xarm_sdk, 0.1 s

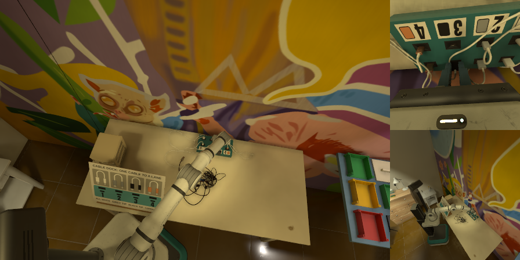R 879 71 795, 35 19 -92, -49 87 -1, 15. Base. Camera 173 -166 2194, 41 26 -87, 62 -78 6
arm.set_servo_cartesian([879.1, 70.6, 795.0, -179.4, 23.3, -150.3])
arm.set_gripper_position(115)
base.move(0.0, 0.0, 0.0)

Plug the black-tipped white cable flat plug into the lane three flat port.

arm.set_servo_cartesian([879.7, 71.4, 795.5, -179.4, 23.6, -150.3])
arm.set_gripper_position(195)
base.move(0.1, 0.0, 0.0)
